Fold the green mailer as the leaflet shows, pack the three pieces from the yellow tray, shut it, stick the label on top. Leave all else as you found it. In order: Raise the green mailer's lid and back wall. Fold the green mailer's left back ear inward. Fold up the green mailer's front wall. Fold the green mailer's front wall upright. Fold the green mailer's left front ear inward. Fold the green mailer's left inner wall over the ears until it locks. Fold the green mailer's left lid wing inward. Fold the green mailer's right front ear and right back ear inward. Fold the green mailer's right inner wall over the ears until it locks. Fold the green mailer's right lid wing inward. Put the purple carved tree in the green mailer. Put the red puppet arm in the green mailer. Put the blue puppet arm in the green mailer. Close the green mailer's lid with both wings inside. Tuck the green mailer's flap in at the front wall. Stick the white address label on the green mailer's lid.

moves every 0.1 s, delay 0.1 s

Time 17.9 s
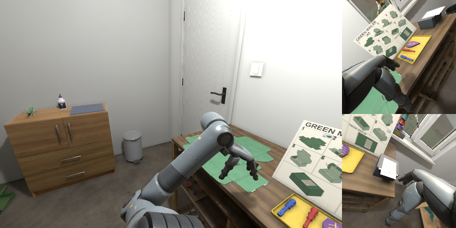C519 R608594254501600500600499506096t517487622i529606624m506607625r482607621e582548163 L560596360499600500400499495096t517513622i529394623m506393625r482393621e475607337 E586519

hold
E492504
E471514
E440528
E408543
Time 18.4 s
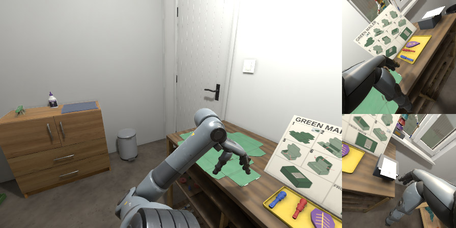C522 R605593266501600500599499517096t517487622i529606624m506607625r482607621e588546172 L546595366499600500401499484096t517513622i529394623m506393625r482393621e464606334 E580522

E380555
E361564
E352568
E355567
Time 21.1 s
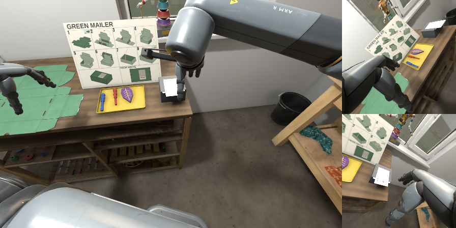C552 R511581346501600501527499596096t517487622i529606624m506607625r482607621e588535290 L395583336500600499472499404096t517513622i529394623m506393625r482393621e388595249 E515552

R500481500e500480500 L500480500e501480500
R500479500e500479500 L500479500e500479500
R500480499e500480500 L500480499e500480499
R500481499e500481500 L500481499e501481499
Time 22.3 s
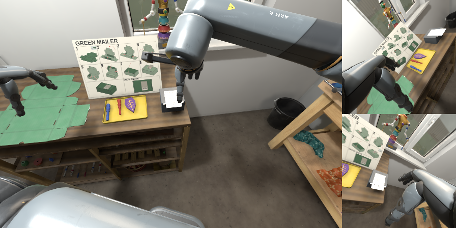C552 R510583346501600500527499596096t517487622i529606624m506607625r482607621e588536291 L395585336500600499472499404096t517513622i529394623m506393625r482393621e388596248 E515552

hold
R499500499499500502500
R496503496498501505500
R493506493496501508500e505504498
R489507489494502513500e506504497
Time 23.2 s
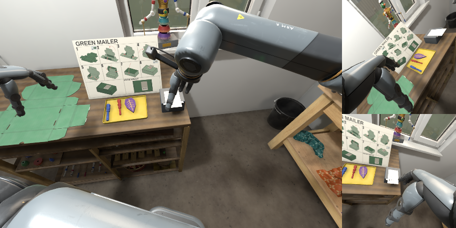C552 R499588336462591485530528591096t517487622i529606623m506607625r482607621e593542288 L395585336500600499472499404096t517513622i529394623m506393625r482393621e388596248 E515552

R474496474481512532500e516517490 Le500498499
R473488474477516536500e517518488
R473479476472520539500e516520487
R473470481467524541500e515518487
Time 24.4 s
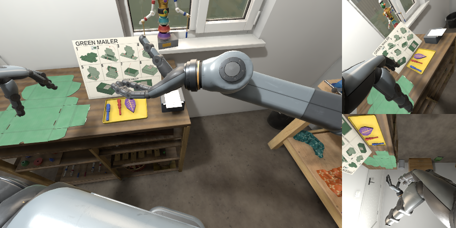C552 R478550333429468563435563458096t517487622i529606623m506607625r482607621e606560276 L395585336500600499472499404096t517513622i529394623m506393625r482393621e388596248 E515552

R520501529441524536500
R523510529441524536500
R528518528441525537500
R536524529442528538500e506513489
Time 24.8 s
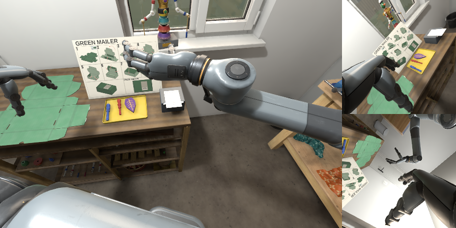C552 R490555347466514593408477470096t517487622i529606623m506607625r482607621e608565273 L395585336500600499472499404096t517513622i529394623m506393625r482393621e388596248 E515552

R546525530448532537500e506512488
R554523528456534531500e507513486
R561524523463534525500e507514484
R565525516468533518500e507513483
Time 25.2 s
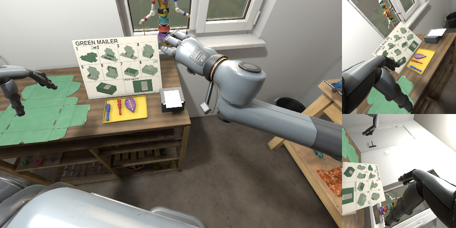C552 R514568358489564576435438543096t517487622i529606623m506607625r482607621e611570266 L395585336500600499472499404096t517513622i529394623m506393625r482393621e388596248 E515552

R564527506470530513500e507512483
R559529496471527509500e507512483
R553529487473523506500e506509484
R546528480474520505500e506507484
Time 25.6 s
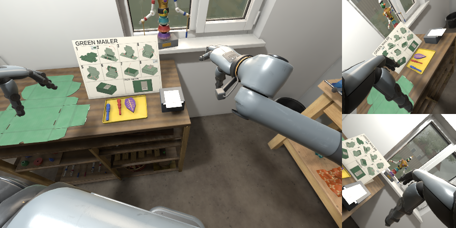C552 R540581356501590543471459587096t517487622i529606623m506607625r482607621e614575259 L395585336500600499472499404096t517513622i529394623m506393625r482393621e388596248 E515552

R539526475475517504500e505506486
R532523473477513502500e504505488
R527519472479511501500e503504489
R521515473482509500500e502503491
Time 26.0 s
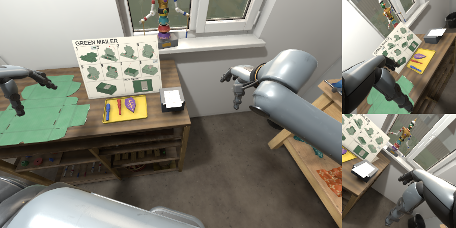C552 R554592343501600509493491599096t517487622i529606623m506607625r482607621e615578252 L395585336500600499472499404096t517513622i529394623m506393625r482393621e388596248 E515552

R517512476485506500500e502502493
R513509480487505500500e502502494
R510506484490504500500e501501496
R506503489494502500500e501501497
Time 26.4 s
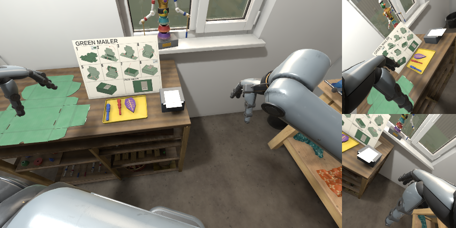C552 R560596334500600491501509600096t517487622i529606623m506607625r482607621e616579250 L395585336500600499472499404096t517513622i529394623m506393625r482393621e388596248 E515552

R503502494496501500500
hold
hold
hold
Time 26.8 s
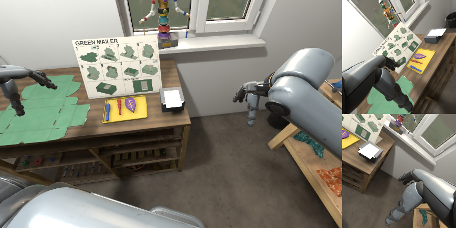C552 R561597332499599486502514599096t517487622i529606623m506607625r482607621e616579249 L395585336500600499472499404096t517513622i529394623m506393625r482393621e388596248 E515552

hold
L501500501
L504502504499500499500
L510505509498499498500e501502508
L517508514497498498500e503503514
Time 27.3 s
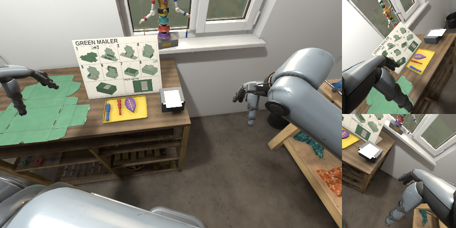C552 R561597332499599486502514599096t517487622i529606623m506607625r482607621e616579249 L397586338502600498472498404096t517513622i529394623m506393625r482393621e388596250 E515552

L525510519496497497500e503504518
L531512523496497496500e503503522
L537514525495497497500e503503525
L542515526495496498500e505503528
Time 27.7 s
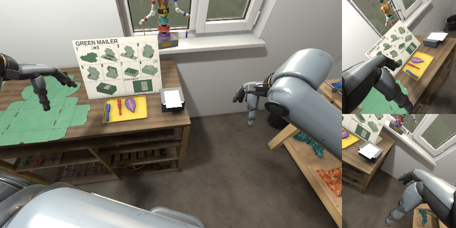C552 R561597332499599486502514599096t517487622i529606623m506607625r482607621e616579249 L411591347506599491476492403096t517513622i529394623m506393625r482393621e390598260 E515552

L546515525495495499500e506502530
L549514523496495499500e507500530
L550513521497495500500e507499530
L549513519498495502500e508497530
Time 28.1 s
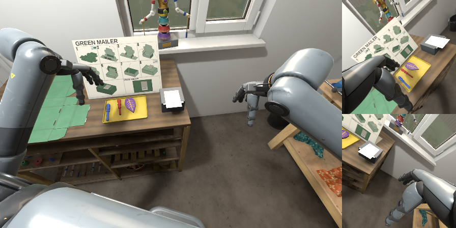C552 R561597332500599486502514599096t517487622i529606623m506607625r482607621e616579249 L432597356508598484484485402096t517513622i529394623m506393625r482393621e393597273 E515552

L546513516499495503500e508496528
L542512512500495503500e507495525
L537510509501495503500e507495522
L532509507501495503500e507494519
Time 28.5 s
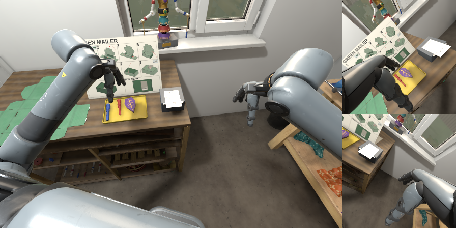C552 R561597332499599486502514599096t517487622i529606623m506607625r482607621e616579249 L449602361504598483491483402096t517513622i529394623m506393625r482393621e395595283 E515552

L526508505502496503500e505495515
L519506503502497503500e503496511
L513504501e502497507
L507502501501499500500
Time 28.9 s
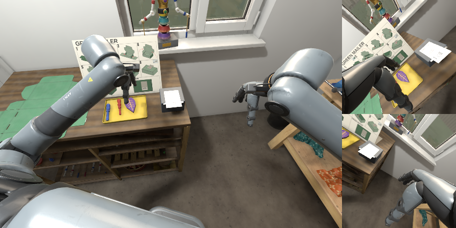C552 R561597332499599486502514599096t517487622i529606623m506607625r482607621e616579249 L460606363500599485498485401096t517513622i529394623m506393625r482393621e398593291 E515552

L502501500501500500500
hold
hold
hold
B500500498
